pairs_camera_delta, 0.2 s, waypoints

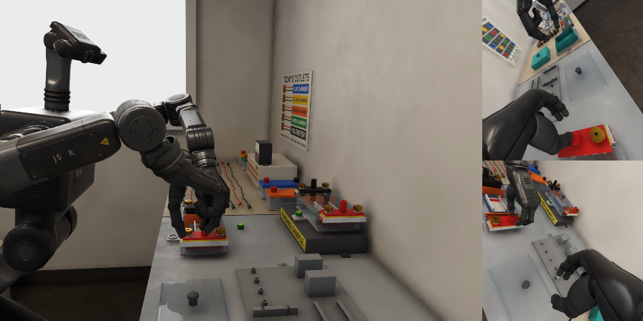R -85 124 655, -2 98 19, 80 -10 60, 33, tips 15 22 124, 24 70 125, 7 71 125, -10 40 66, -21 39 59. L -88 157 913, -1 98 20, -39 -19 90, 27, tips 13 -27 124, 23 -68 126, 6 -68 125, -10 -40 66, -21 -40 59. Base. Camera 442, 3 -98 -19

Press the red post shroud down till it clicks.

R: position x=+3 y=+1 z=+0 rotation rx=+0.3 ry=-0.3 rz=+0.2 grip=+1 thumb thumb_x=+0 thumb_y=+0 thumb_z=+0 ring ring_x=+0 ring_y=+0 ring_z=-1 little little_x=-1 little_y=+0 little_z=+0 | L: position x=-1 y=-6 z=+5 rotation rx=-0.4 ry=+0.0 rz=+0.6 grip=+4 thumb thumb_x=+7 thumb_y=+3 thumb_z=+1 index index_x=+0 index_y=-1 index_z=+0 middle middle_x=+0 middle_y=+0 middle_z=+0 ring ring_x=+0 ring_y=+0 ring_z=-1 little little_x=+0 little_y=+0 little_z=+0 | base forward=-1 left=-1 turn_left=+0.0
